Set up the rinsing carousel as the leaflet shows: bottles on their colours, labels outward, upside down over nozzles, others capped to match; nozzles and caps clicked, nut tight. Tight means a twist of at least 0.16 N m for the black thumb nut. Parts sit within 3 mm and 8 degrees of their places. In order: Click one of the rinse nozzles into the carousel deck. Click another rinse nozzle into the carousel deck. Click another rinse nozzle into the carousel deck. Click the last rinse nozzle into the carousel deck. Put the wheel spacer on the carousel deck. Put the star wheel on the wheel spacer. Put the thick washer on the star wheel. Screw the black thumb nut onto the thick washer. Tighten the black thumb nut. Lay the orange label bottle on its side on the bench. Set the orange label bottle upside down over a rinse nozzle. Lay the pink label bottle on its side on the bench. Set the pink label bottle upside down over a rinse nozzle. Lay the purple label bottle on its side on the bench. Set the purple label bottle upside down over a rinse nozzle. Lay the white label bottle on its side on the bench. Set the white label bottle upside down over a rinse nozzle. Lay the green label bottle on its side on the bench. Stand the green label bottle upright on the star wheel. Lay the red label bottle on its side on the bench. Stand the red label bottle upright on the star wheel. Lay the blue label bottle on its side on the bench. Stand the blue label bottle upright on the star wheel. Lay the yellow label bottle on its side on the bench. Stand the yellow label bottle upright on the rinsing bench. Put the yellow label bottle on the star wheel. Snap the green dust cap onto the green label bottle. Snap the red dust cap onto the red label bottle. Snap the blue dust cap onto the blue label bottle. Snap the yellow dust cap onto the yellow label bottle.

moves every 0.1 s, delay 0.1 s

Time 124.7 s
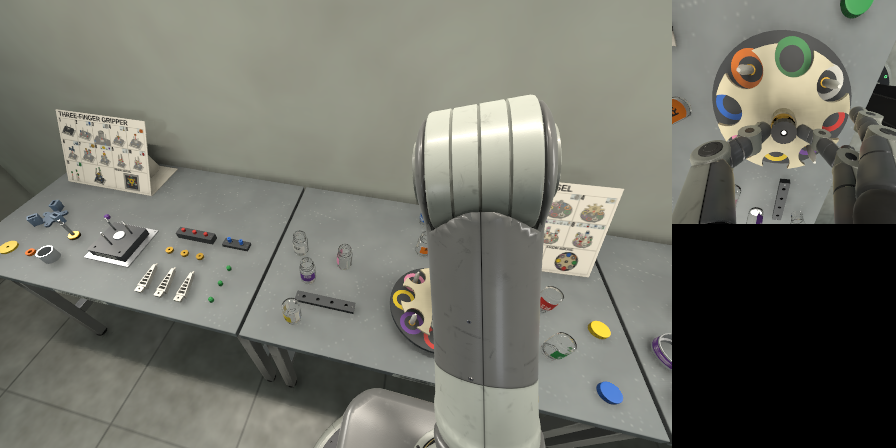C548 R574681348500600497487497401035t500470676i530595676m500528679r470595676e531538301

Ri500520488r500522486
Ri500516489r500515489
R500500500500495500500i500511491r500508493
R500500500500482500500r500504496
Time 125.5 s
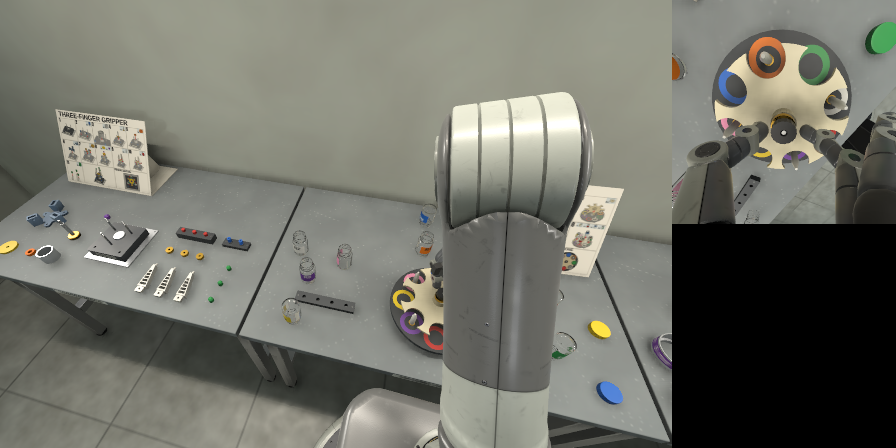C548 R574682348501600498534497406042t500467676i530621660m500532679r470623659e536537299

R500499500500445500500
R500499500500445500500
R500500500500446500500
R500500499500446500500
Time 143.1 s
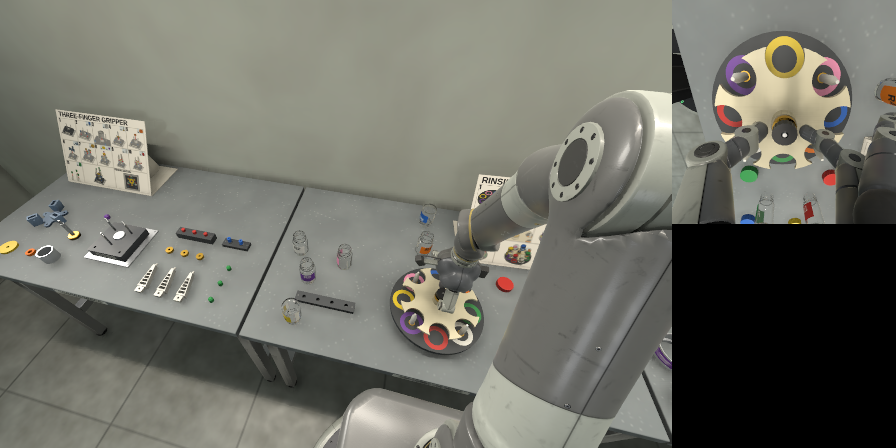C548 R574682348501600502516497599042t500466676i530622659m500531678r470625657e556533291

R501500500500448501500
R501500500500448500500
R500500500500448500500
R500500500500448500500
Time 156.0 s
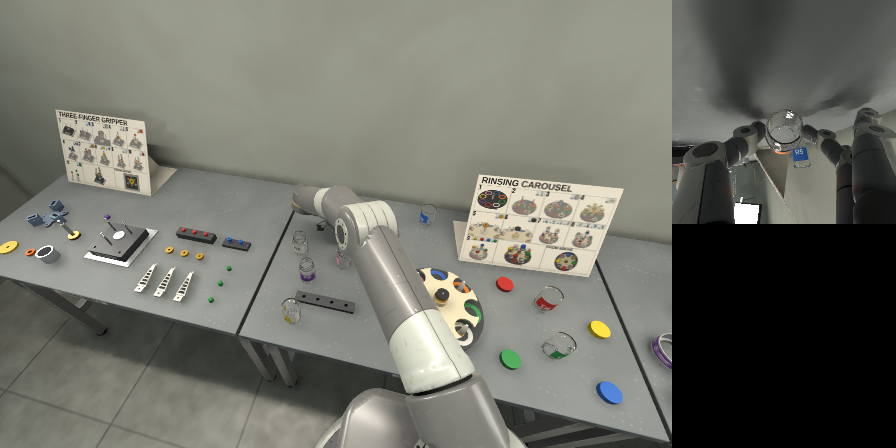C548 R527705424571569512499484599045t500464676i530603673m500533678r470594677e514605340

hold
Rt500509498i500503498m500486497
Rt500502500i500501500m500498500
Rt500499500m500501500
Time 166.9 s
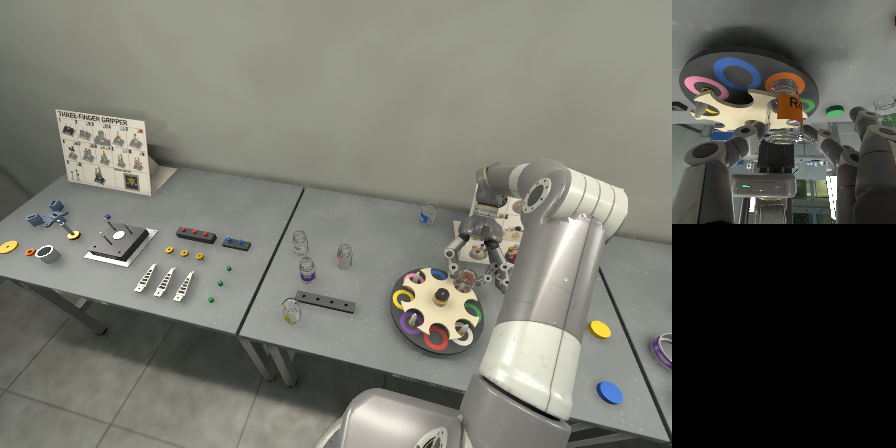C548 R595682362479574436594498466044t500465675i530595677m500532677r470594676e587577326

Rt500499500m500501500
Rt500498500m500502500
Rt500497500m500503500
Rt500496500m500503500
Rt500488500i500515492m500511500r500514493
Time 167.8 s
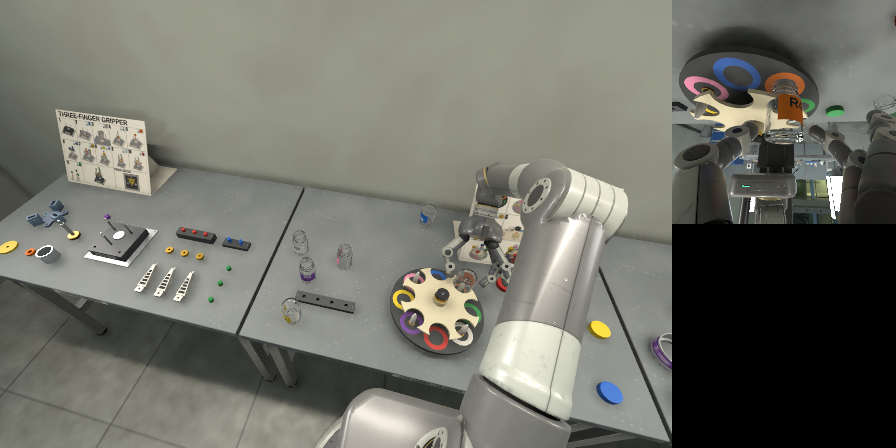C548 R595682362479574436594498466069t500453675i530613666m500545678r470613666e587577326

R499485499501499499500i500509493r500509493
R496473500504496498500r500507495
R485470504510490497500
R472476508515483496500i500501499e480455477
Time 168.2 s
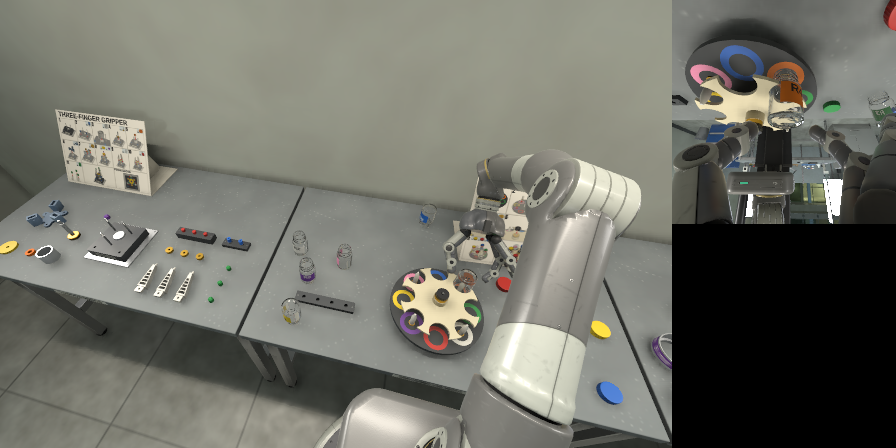C548 R594674362483578439596497470069t500453676i530624657m500545678r470625657e585571324

R464486510518480496500
R462495510520479498500
R462501511521479500500r500502498
R461503511522479501500
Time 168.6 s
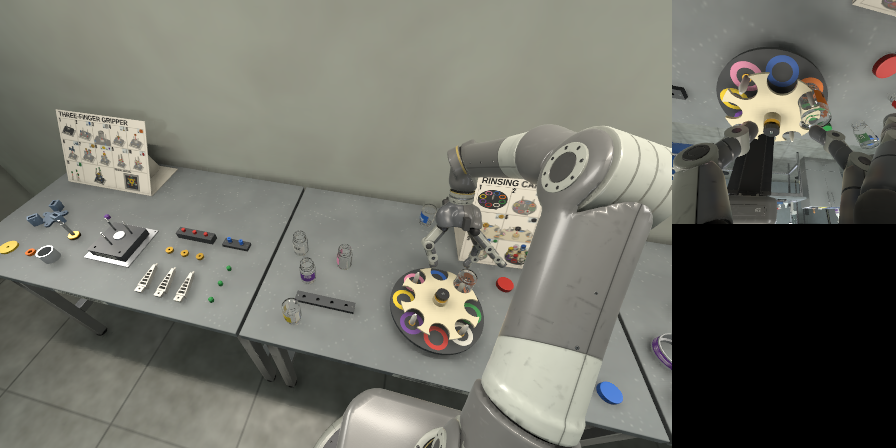C548 R579670367503592461600497501069t500453676i530625657m500545678r470623659e575553313

R461505511522479503500
R461506511522479505500
R462506511521479507500
R462506511521478509500e506489479
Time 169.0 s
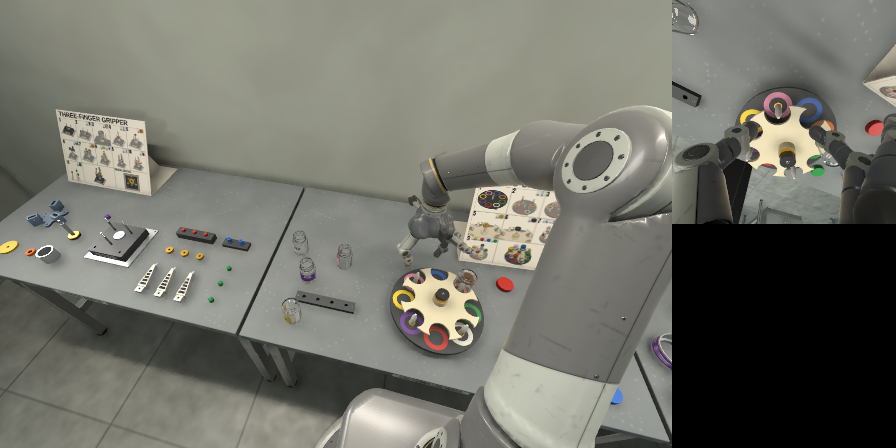C548 R561673373505600495594497533069t500453676i530625657m500545678r470623659e569542303

R460507512522476512500e517495483
R458509513522475515500e529504490
R458510514520475517500
R460510515518475519500
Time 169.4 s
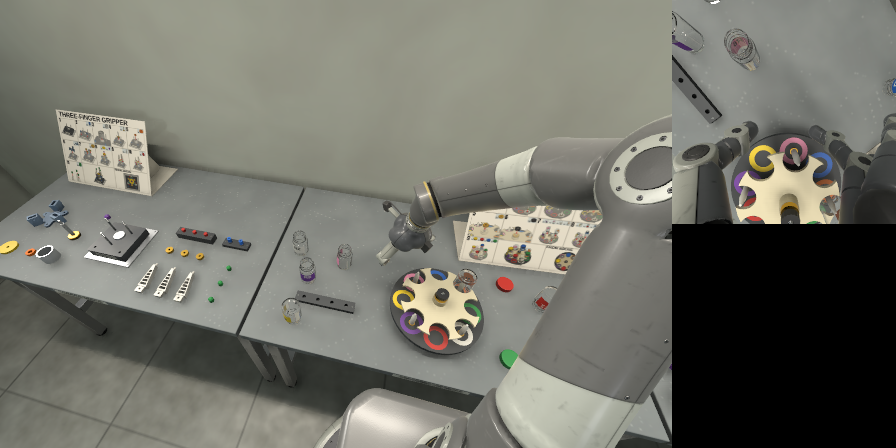C548 R542676380484596524576497564069t500453676i530625657m500545678r470623659e575540296

R465509515515478519500
R470508513512481517500e561552510
R473508512510483516500e552556511
R476510511508486515500e546559511
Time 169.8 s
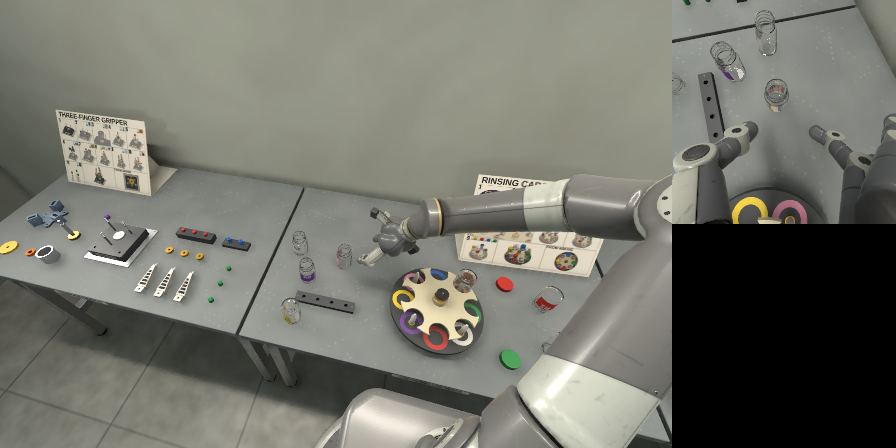C548 R525679385452582532552497585069t500453676i530625657m500545678r470623659e599556300

R485513509505490512500e535553510
R491515506503493508500
R495512502502496505500
R498506501
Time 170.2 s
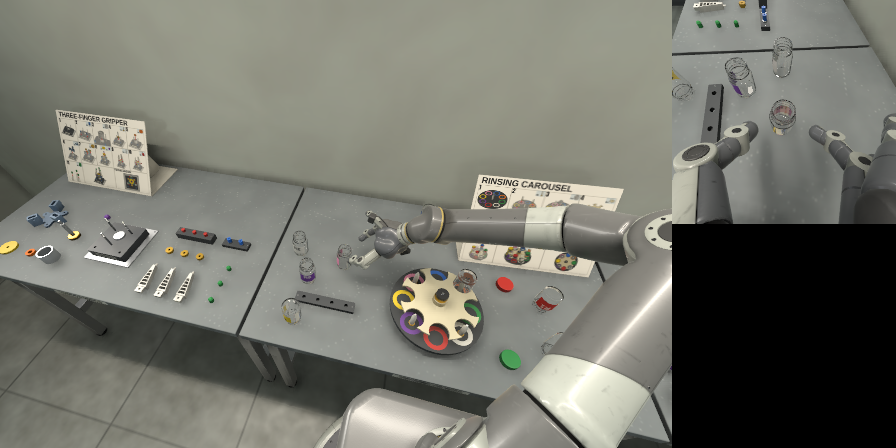C548 R518685388436572529539498592069t500453676i530625657m500545678r470623659e613577305

R500502501
R500501500
hold
hold
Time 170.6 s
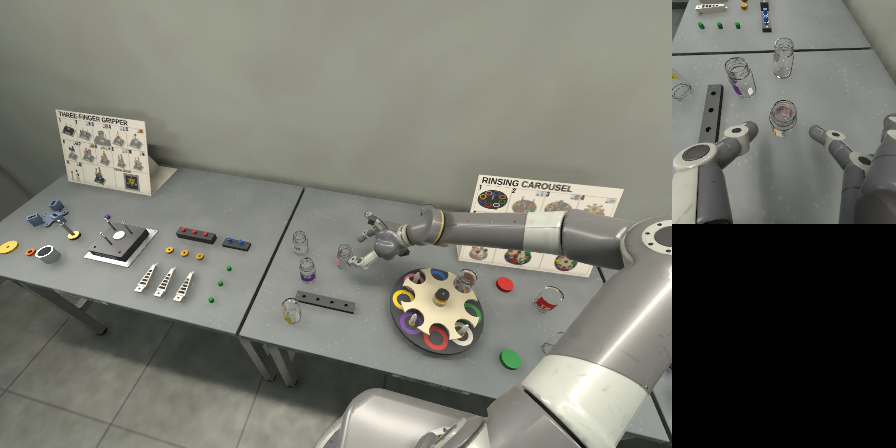C548 R518685389435571529539498592069t500453676i530625657m500545678r470623659e614581305

hold
hold
R493516503t500505500m500495500r500502498
R485530507
R481532509
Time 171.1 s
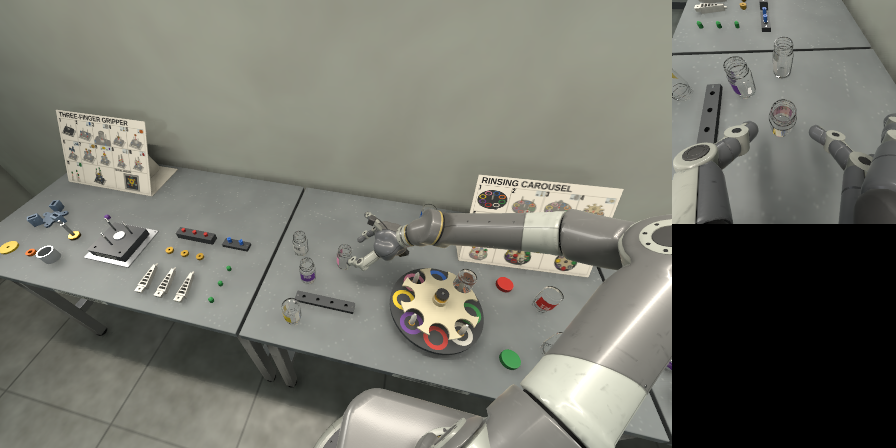C548 R517688389435571529539497592069t500453676i530625657m500545678r470623659e614583308

R483525507t500505500m500495500
R489516504t500505500m500495500
R494508503t500505500m500495500
R497503501t500505500m500495500
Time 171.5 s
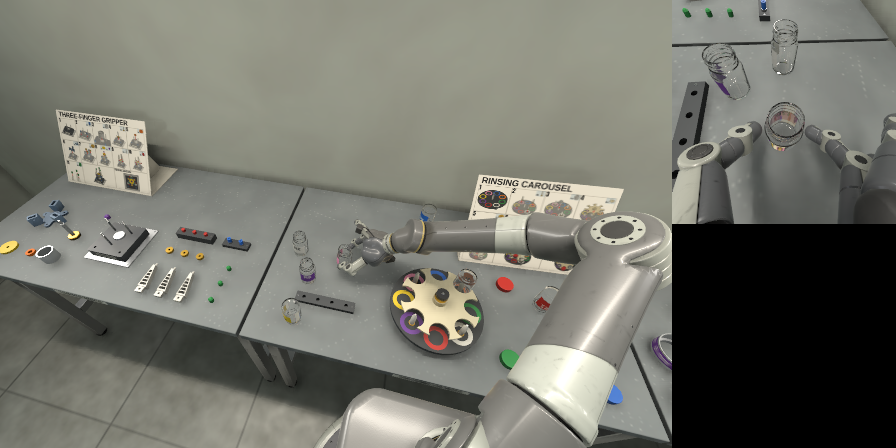C548 R510699392435571529539498592057t500459676i530625657m500538678r470622660e609590316

Rt500505500m500495500
Rt500505500m500495500
R500499500500500499500t500502500
R501492502498498494500t500507498i500495504m500488497r500500499
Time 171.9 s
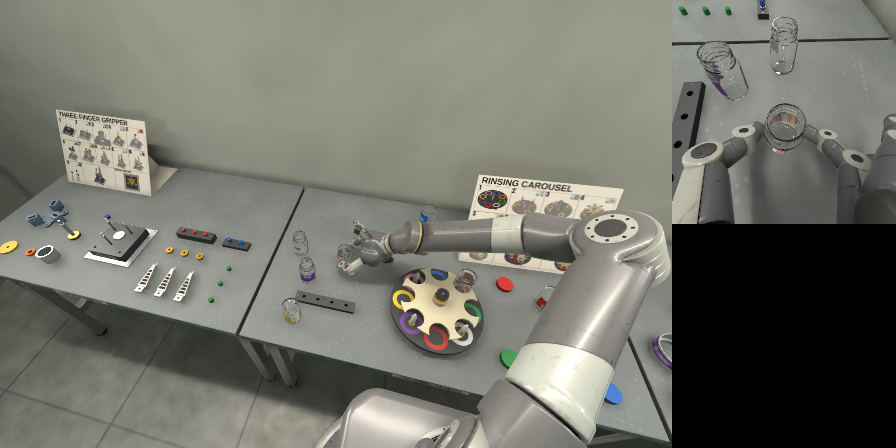C548 R509700393435571529539498592049t500463676i530625657m500535678r470622660e608591317

R501486504497495489500t500512497i500493506m500480494r500496503
R501488507496492482500t500514496i500493506m500477493r500493506
R503493510496490476500t500515496i500492506m500477493r500493505
R503496512497489474500i500492506r500495503
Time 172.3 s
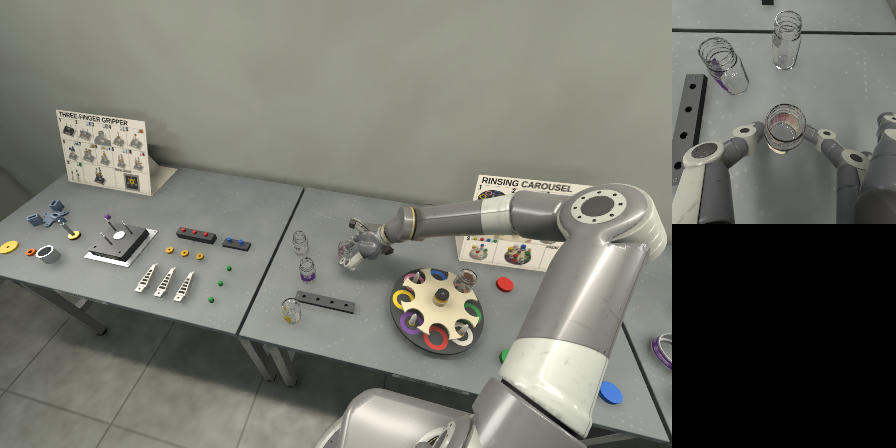C548 R510697394446581522532496595046t500464676i530619662m500533678r470615665e595577321

R504498512498489473500i500492506r500496503
R505500511500489472500i500492505r500493504e431481510
R504501511501488472500i500492505r500493505
R504502511502488471500i500492505r500496502
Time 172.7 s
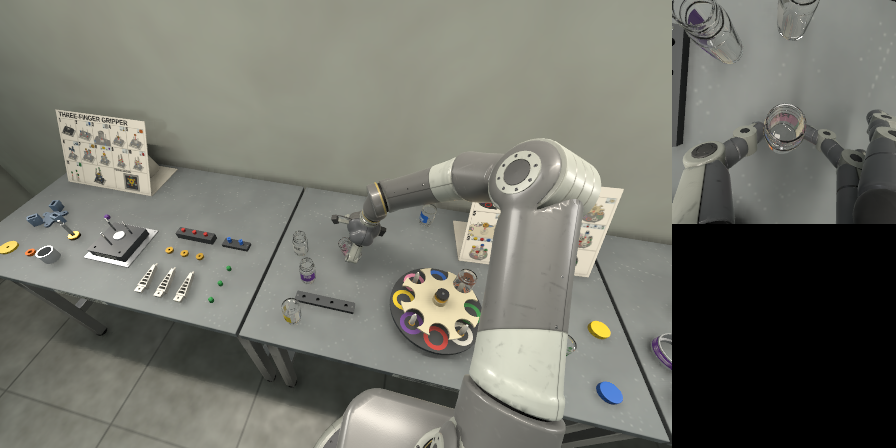C548 R513696399478597513513490599045t500464675i530610668m500533678r470610669e566564326

R504502511504487471500i500492505r500497502
R504503511506486470500i500492504r500502499
R505504511508485469500
R505505511510484469500
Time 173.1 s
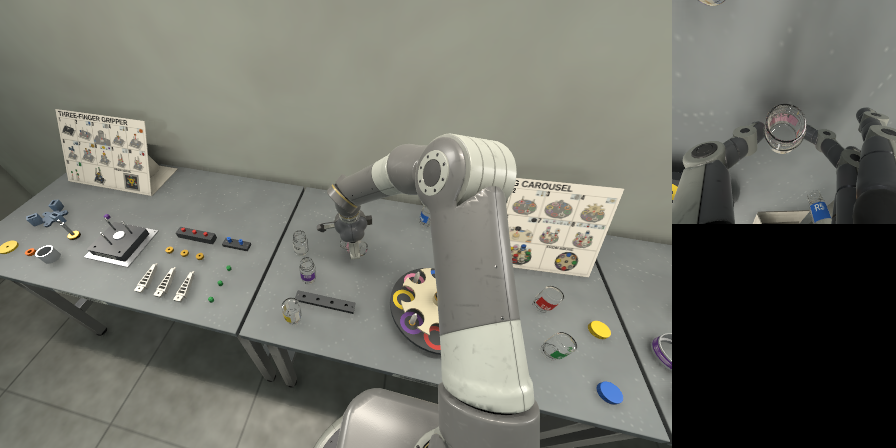C548 R516698403517597517488485598045t500464675i530600674m500533678r470601675e540563328

R505506510511484469500i500497501
R505508509511485473500
R504511507510487478500
R503512505507492486500e471520499
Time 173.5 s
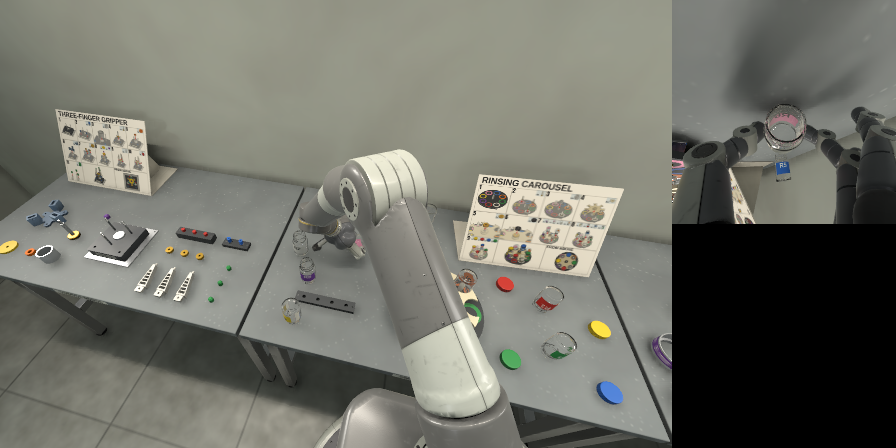C548 R519700409549579537458483589045t500464675i530596676m500533678r470606672e514569326

R501512502503496493500
R501508500
hold
R500500499501500500500
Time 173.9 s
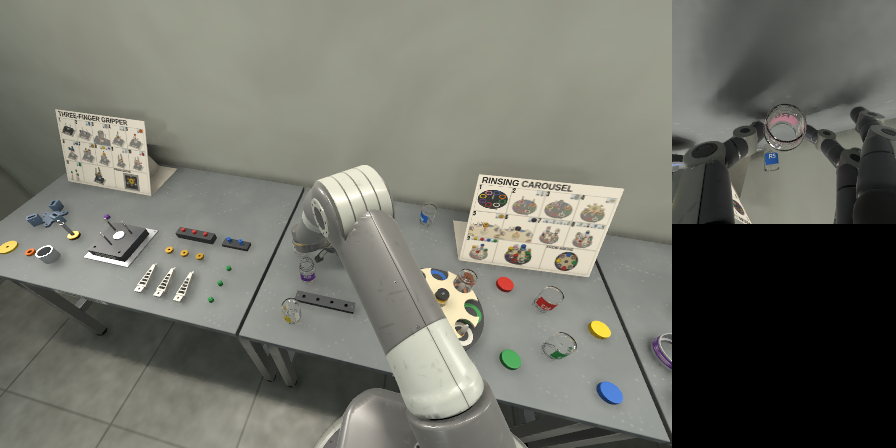C548 R520705410555570546450484585045t500464675i530595676m500533678r470606672e505576326

hold
R500500500
Rt500511498m500483496
Rt500504499m500494499r500501500
Rt500499500m500501500
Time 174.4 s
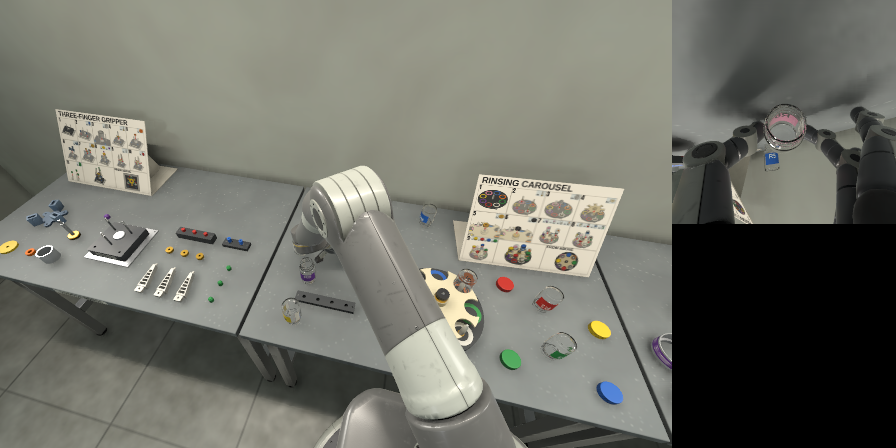C548 R520705410555569546450484585046t500464675i530595676m500533678r470606672e505576326

Rt500498500m500502500
Rt500496500m500503500r500500501
Rt500496500m500503500r500498502
Rt500490500i500514493m500509500r500508494
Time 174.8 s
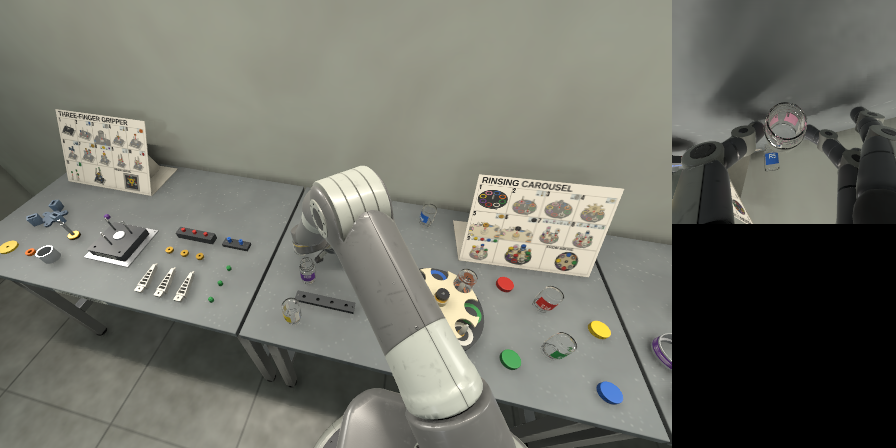C548 R520705410555569546450484585051t500462675i530595676m500536678r470607671e505576326

Rt500492500i500520489r500513491
Ri500522486r500511492
Ri500515489r500511491
R501500501499500502500i500511491r500509493
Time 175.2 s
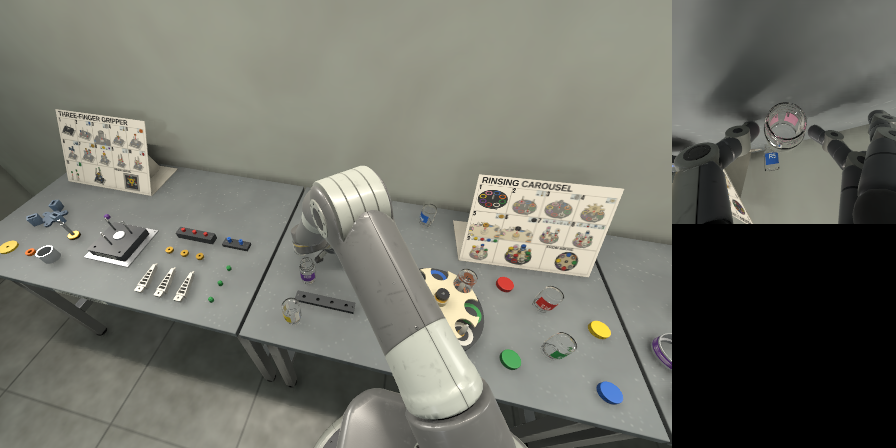C548 R520705410555569546450484585067t500454675i530615665m500544678r470616665e505576326

R504499502494499510500i500507494r500508493
R507497503490497518500
R509496503488497522500i500502498
R508497503488497522500i500501499e563484507
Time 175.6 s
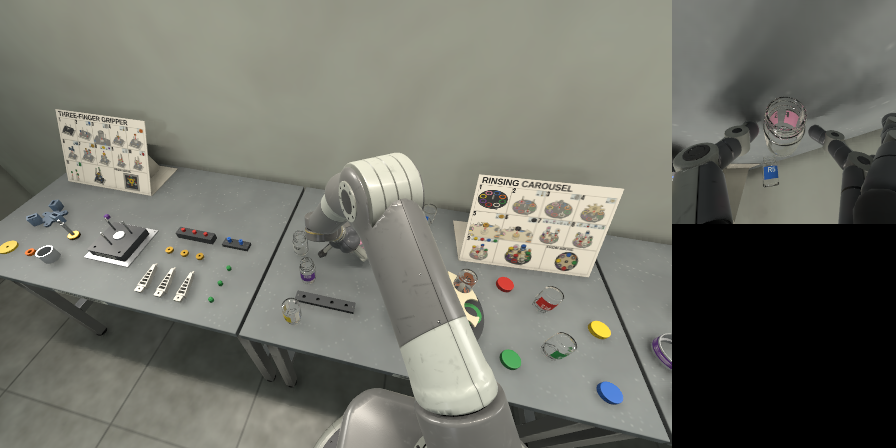C548 R521704411541582540450483585068t500453675i530624658m500544678r470624657e515571328

R507497505488496522500e561491506
R507497505487496522500e562499507
R508498505487496523500e566508507
R508499505487497524500e567517507
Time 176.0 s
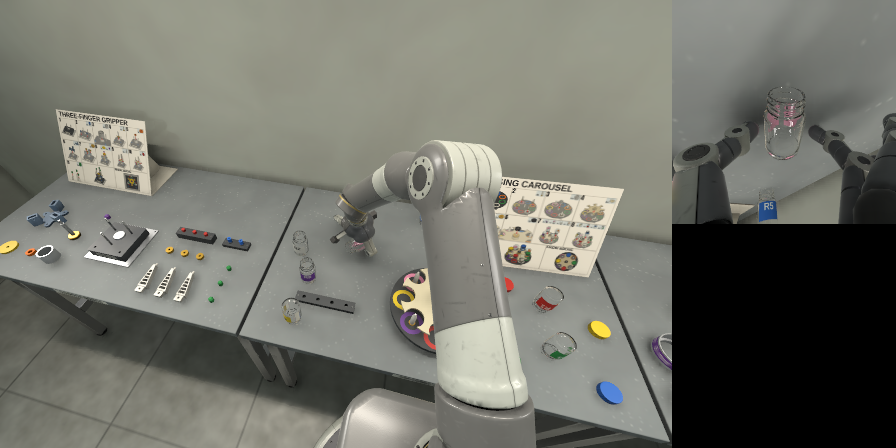C548 R523704412510596524451484585068t500453675i530624657m500544678r470624657e541567331

R509500505487497525500e566527507
R508500505487496525500e565538507
R509501505486495526500e560551508
R509502506485496528500
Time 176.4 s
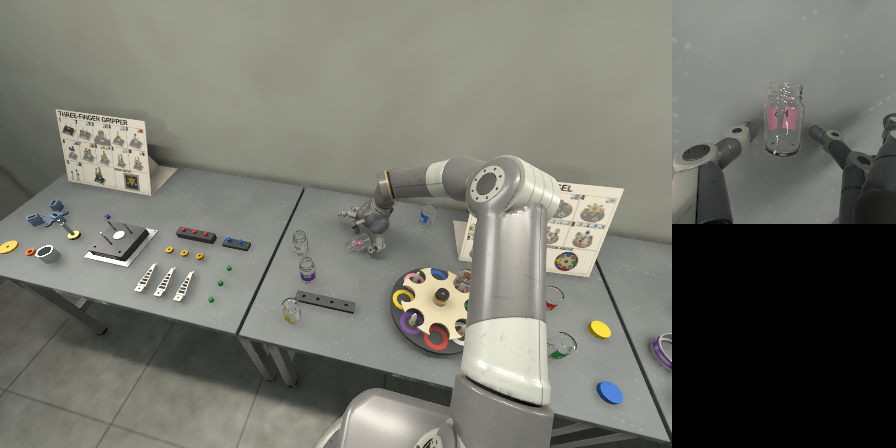C548 R526703414475597505452483586068t500453675i530624657m500544678r470624657e568577334

R509504505485496528500
R508504504486496525500
R506504504488497522500
R504504503489498518500
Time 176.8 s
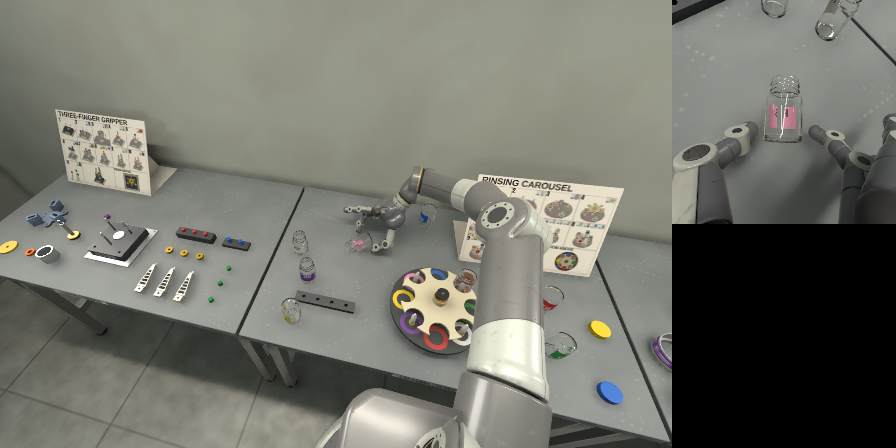C548 R529704415442580484453483586068t500453675i530624657m500544678r470624657e582603338

R503503501491498514500
R501502500495499509500
hold
R500501499499500502500
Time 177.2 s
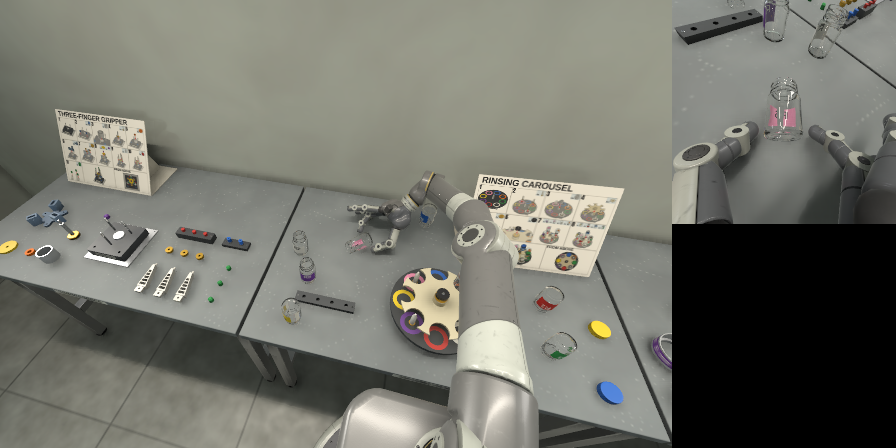C548 R530705416430567475454484587068t500453675i530624657m500544678r470624657e577623341

R500500500499500501500
hold
hold
R498500499t500502501m500498500
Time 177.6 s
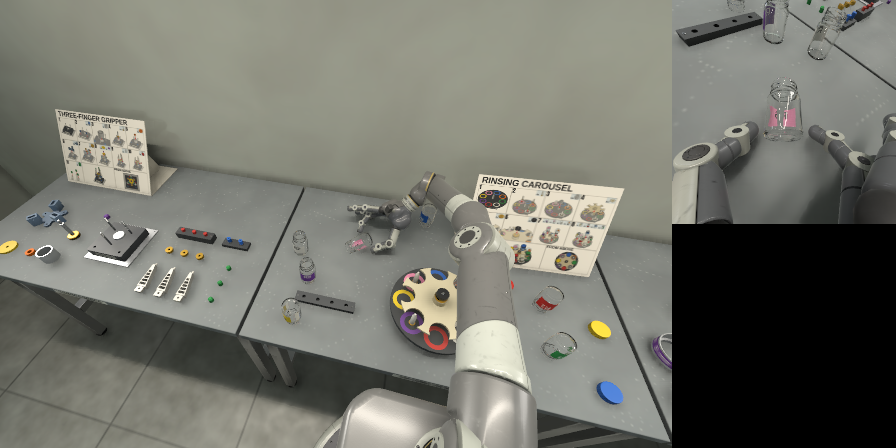C548 R530705416429566475454484587068t500453675i530624657m500544678r470624657e576625341

R496501499500501500500t500505501m500495500
Rt500505500
Rt500505500m500495500
Rt500505500m500495500
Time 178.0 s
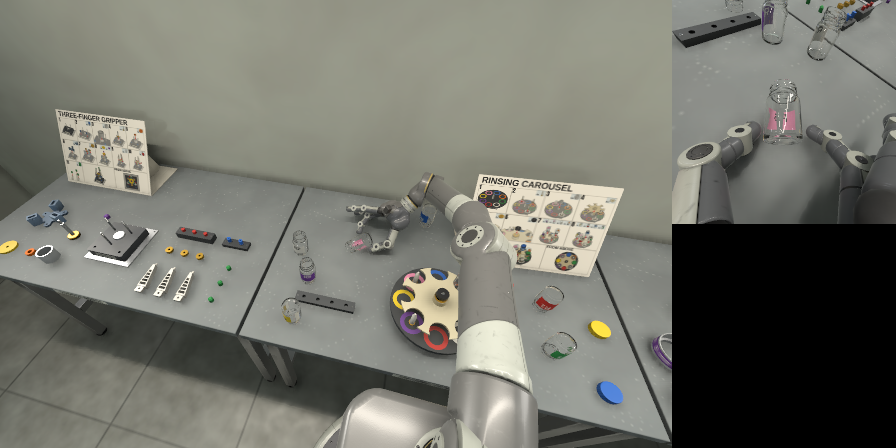C548 R529705416429566475455484588060t500457676i530624657m500540678r470624657e577624341

R500499500t500505500m500495500
Rt500505500m500495500
Rt500505500m500495500
Rt500505500m500494500
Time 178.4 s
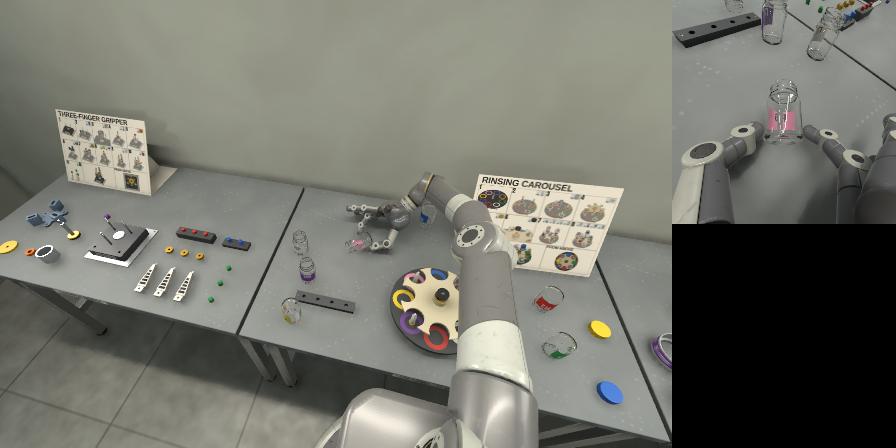C548 R529705416429566475455484588050t500462676i530624657m500535678r470624657e577623341

Rt500501500m500498500
Rt500508498i500497503m500487496r500497503
Rt500516496i500495505m500475492r500493506
Rt500522493i500492506m500467488r500493506
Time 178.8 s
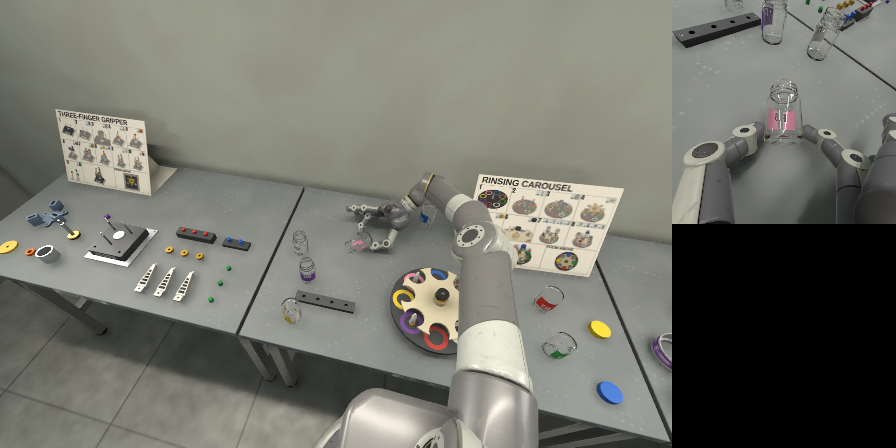C548 R529705416429566475455484588046t500464676i530623658m500533678r470624658e577623341

R500498499500499499500i500492506r500492506
R501486498502496497500t500523493i500492506m500468488r500492506
R502471496504493495500t500522493i500492505m500467488r500492506
R506458491507488491500i500492505r500492505
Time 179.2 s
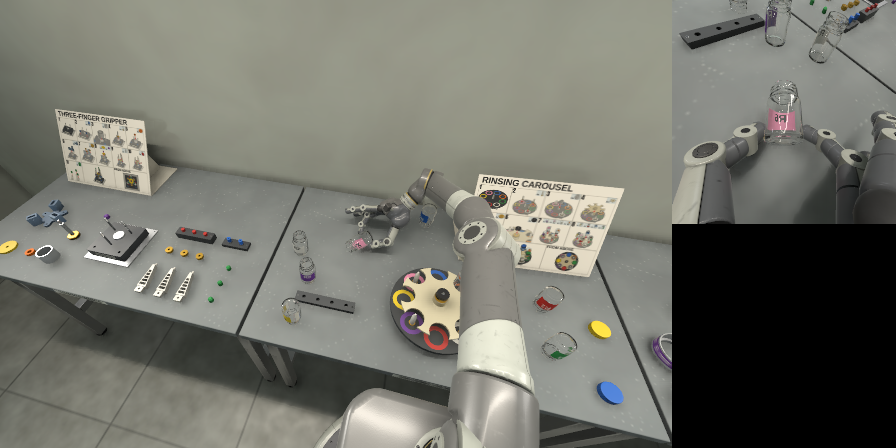C548 R529701415432568474451483585044t500465676i530614665m500532678r470614666e577621341

R509452486509484488500i500492505r500492505
R510449483511481487500i500492505r500492505
R512450481512480487500i500492505r500492505
R514452478514479487500i500492504r500492504e503436475
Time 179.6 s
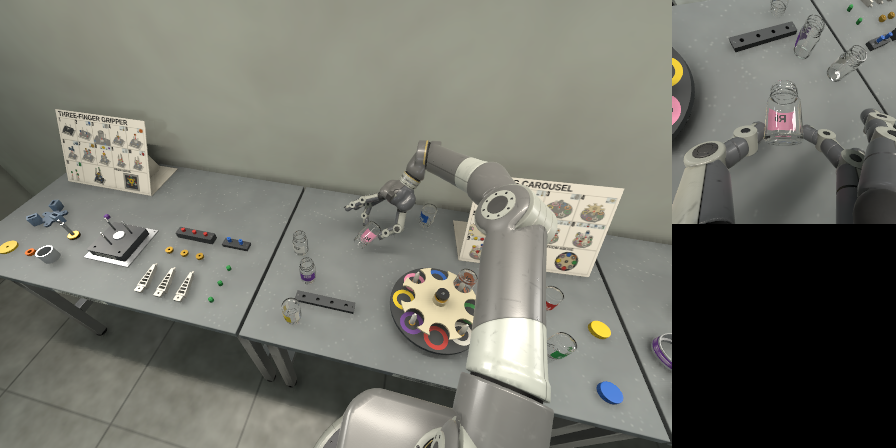C548 R533680409452583471429482568044t500465675i530604671m500532678r470605672e579595337

R515457476516477487500i500492504r500495502
R516465473519475488500
R516475471521474489500i500496502r500496501
R517484471522474491500
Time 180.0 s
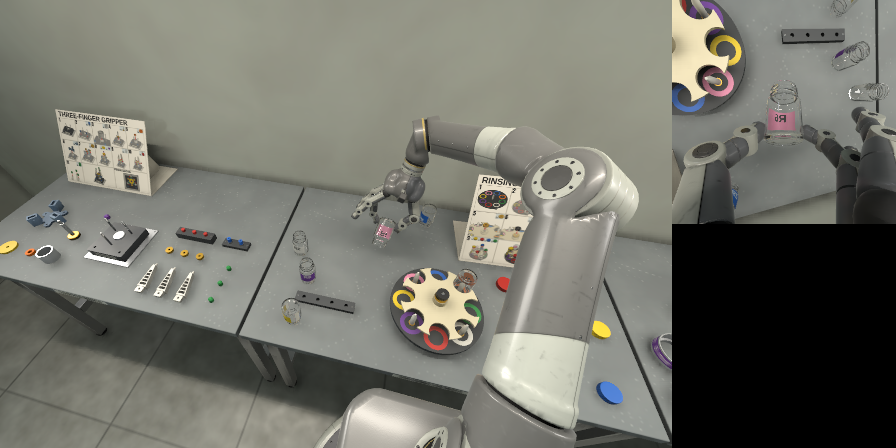C548 R541664398477596484407484533044t500465675i530596676m500532678r470598675e581566322

R518492472522476493500
R517497474521478496500
R516499475520479498500
R515500478518481499500
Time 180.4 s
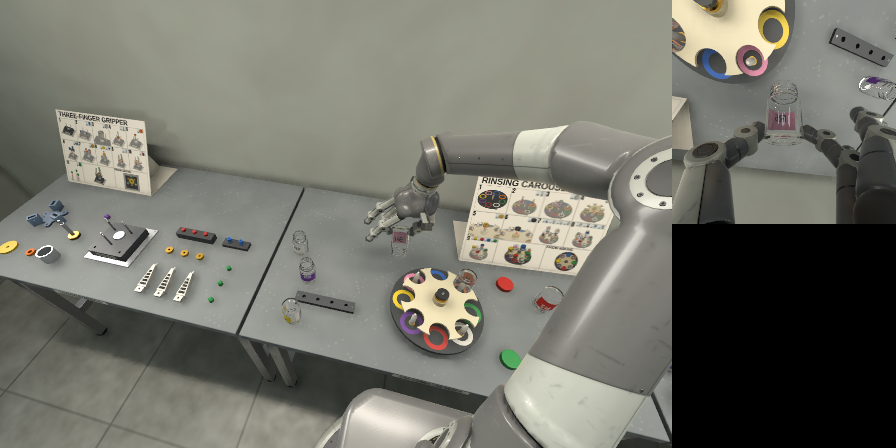C548 R549661387488599512401488493044t500465675i530595676m500532678r470594676e585546300

R514500480517483501500
R513500482516485503500
R514501482514485503500
R514501482514485504500
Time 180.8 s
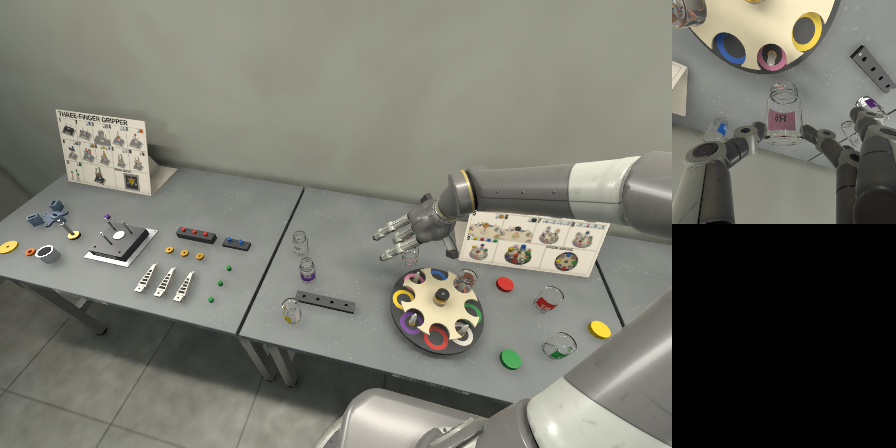C548 R554661378481592533407493465044t500465675i530595676m500532678r470594676e591540281

R513502483514486506500
R514503483514486507500
R514505483514486507500e553542460
R512511486512488506500e544543468
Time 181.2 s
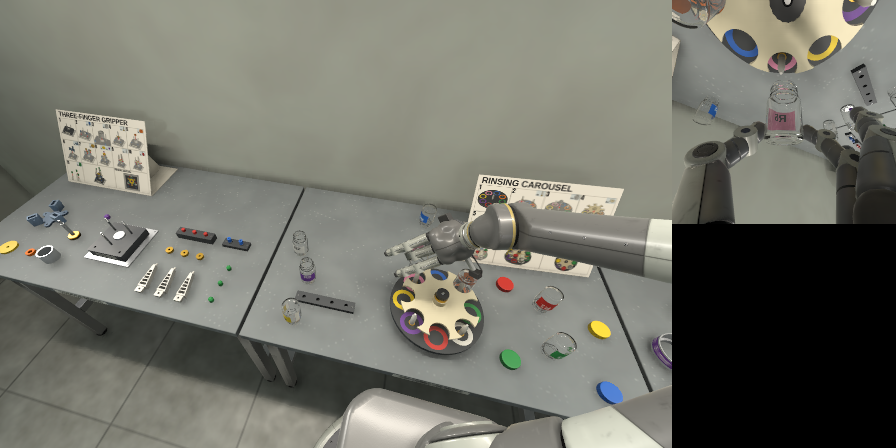C548 R560662371465582546417496444044t500465675i530595676m500532678r470594676e610549264

R507520491508492505500e534539484
R503525495503495503500
R501523499501498501500
R500516500
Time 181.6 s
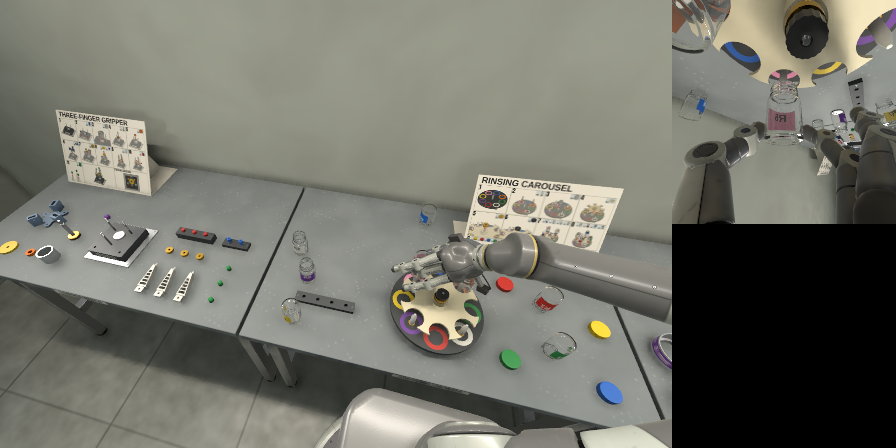C548 R562670367455574549425498434044t500465675i530595676m500532678r470594676e625565256

R500508499
R501503499
hold
hold
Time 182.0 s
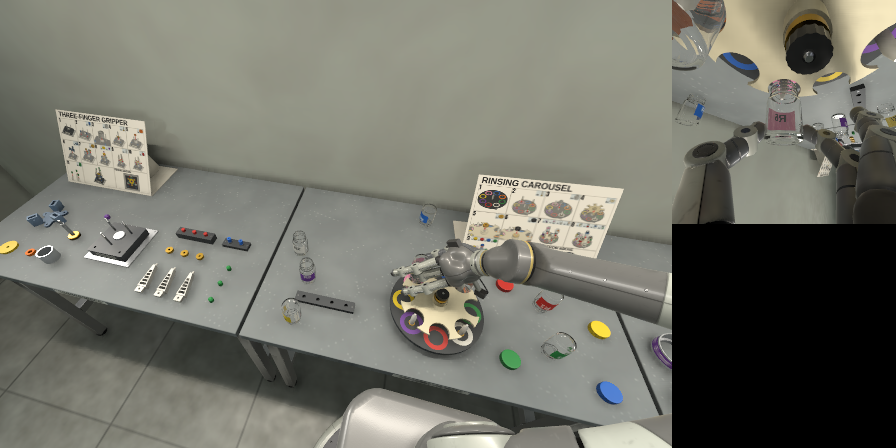C548 R563674367455574550424498435044t500465675i530595676m500532678r470594676e627567258

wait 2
R500501500
R500503500
R500505500
R500505500
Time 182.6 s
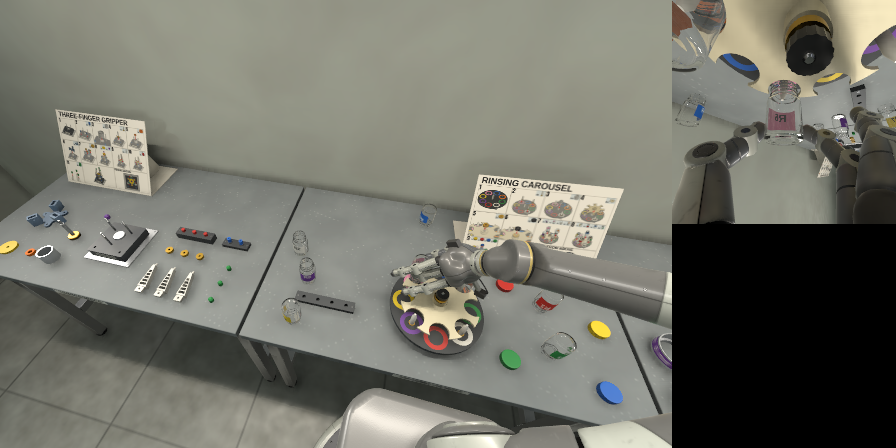C548 R563674367455574549424498435044t500465675i530595676m500532678r470594676e627567258

R500505500
R500505500
R500506500
R500506500
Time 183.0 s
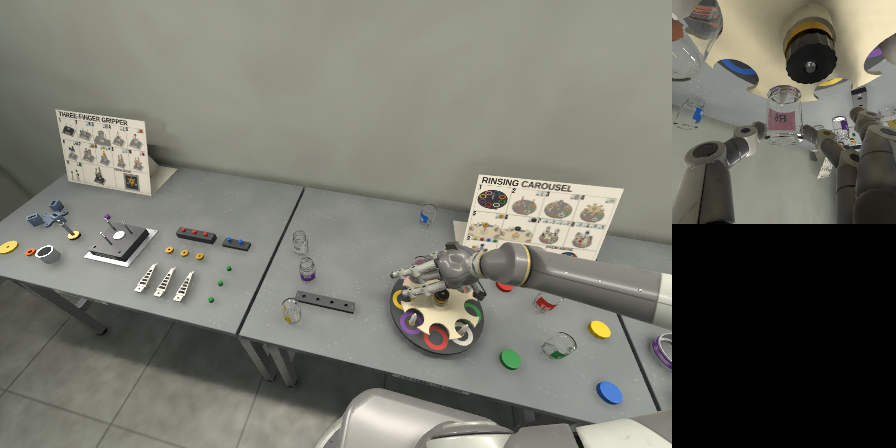C548 R563677367455574550424498435044t500465675i530595676m500532678r470594676e627568260

R500505500
R500505500
R500505500
R500505499
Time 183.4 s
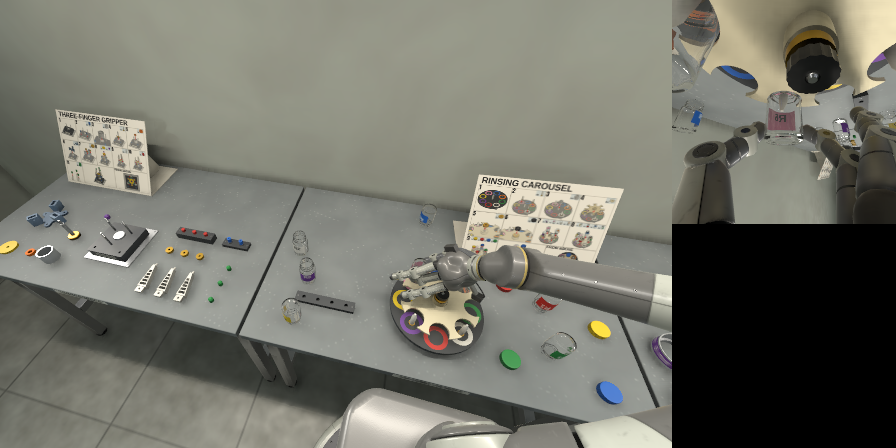C548 R563679367455574550424498435044t500465675i530595676m500532678r470594676e627569261

R500506499
R500505500
hold
hold
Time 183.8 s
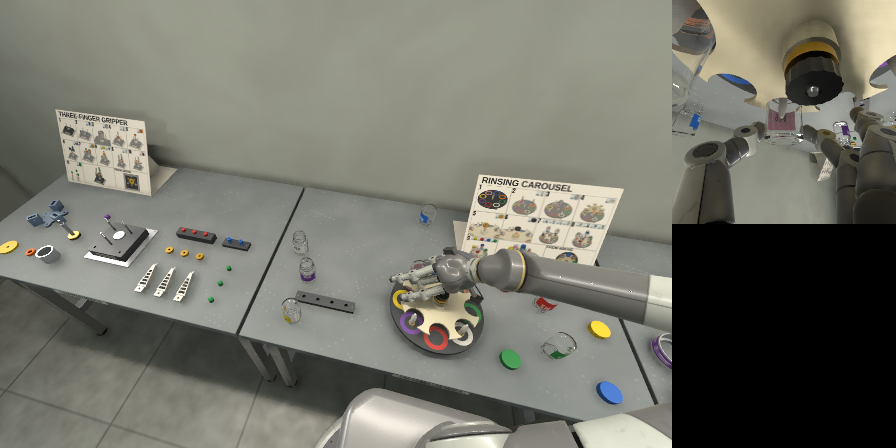C548 R563682367455574550424498435044t500465675i530595676m500532678r470594676e628570262

hold
Rt500512497m500481495
Rt500501500m500498500
Rt500499500m500501500
Rt500497500m500502500
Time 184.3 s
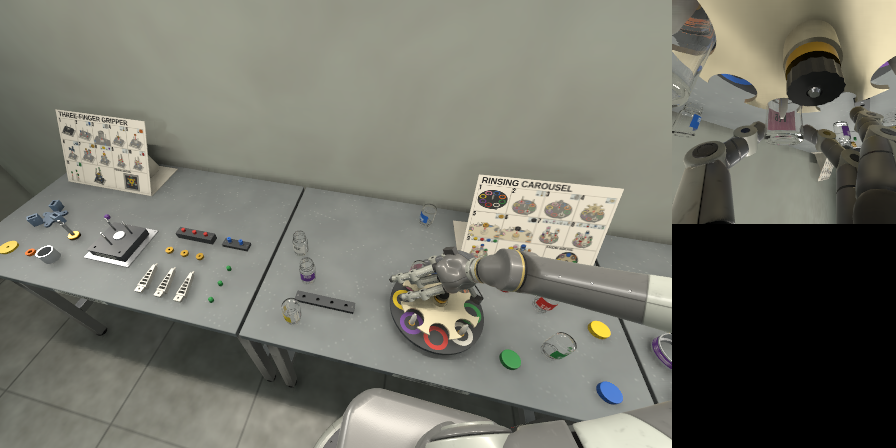C548 R563682367455574550424498435047t500464676i530595676m500534678r470594676e628570262

Rt500496500m500503500
Rt500493500i500507497m500506500r500507497
Ri500517491r500515492
Rt500496500i500520489r500522488
Ri500516490r500519488
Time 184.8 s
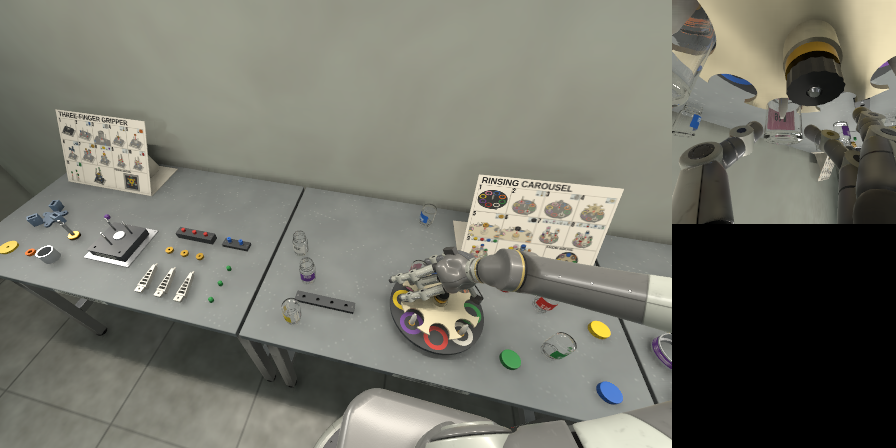C548 R563682367455574550424498435058t500458676i530601674m500539678r470600673e628570263

Ri500512491r500515489
R499493500499501500500r500509493
R499479500498501499500r500506495
R494471501497503497500i500505496r500503497
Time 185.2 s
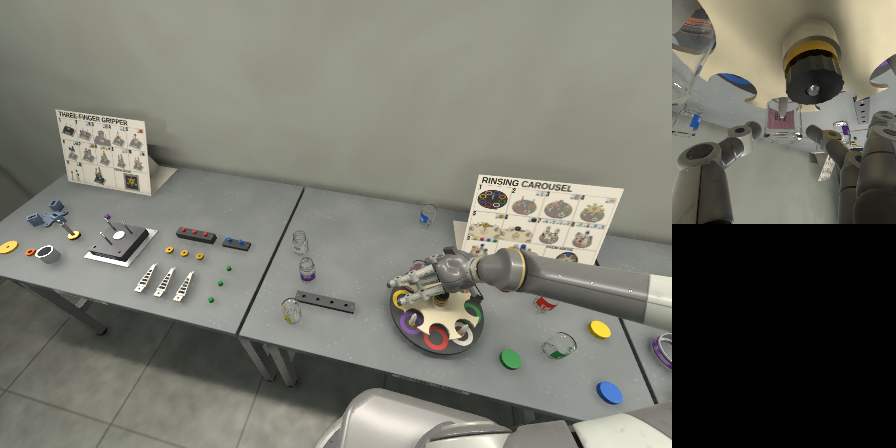C548 R563681367455575549424497435061t500457676i530617664m500541678r470621660e627569262

R484474504494505495500i500505496r500501499e463455513
R474481507491507493500i500505496e453453526
R471487507489507493500i500505495r500501499e447456531
R471490506489507493500e444462531
